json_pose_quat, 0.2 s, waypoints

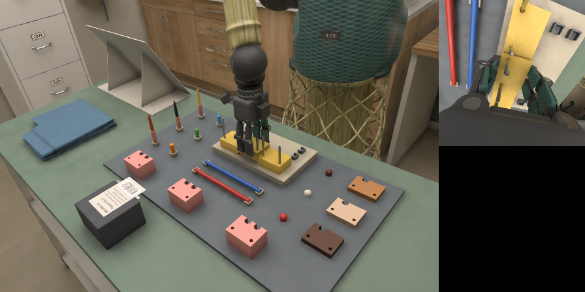R 645 -96 77, -1 0 -100, -95 30 1, 54. Base. Camera 1342 215 618, -70 -42 -58, -45 89 -10
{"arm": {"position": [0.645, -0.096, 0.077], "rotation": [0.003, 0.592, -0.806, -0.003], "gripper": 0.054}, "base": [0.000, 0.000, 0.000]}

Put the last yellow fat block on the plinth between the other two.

{"arm": {"position": [0.646, -0.096, 0.068], "rotation": [0.000, 0.599, -0.801, -0.001], "gripper": 0.044}, "base": [0.000, 0.000, 0.001]}
